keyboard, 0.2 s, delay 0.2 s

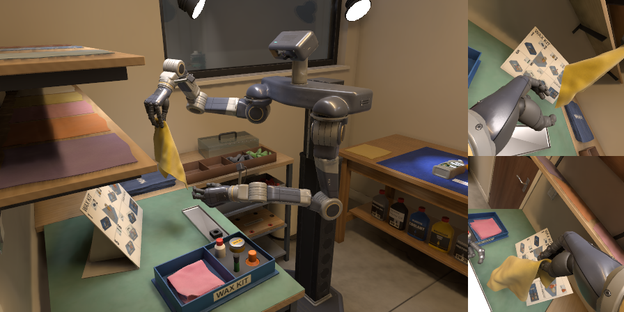R -290 321 1214, -5 99 -9, -46 -10 -88, 0, tips 14 38 125, 26 49 125, 4 51 126, -10 43 56, -22 42 51. L -139 566 1160, -55 15 82, 82 -9 57, 44, tips 15 -18 124, 24 -76 126, 7 -77 125, -10 -40 66, -21 -39 59. Base. Camera 1576, -1 35 94, 100 3 0

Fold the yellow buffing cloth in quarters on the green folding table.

R> d1 r5 s3 q4 L> a3 f2 w5 i6 q2 j1 x1
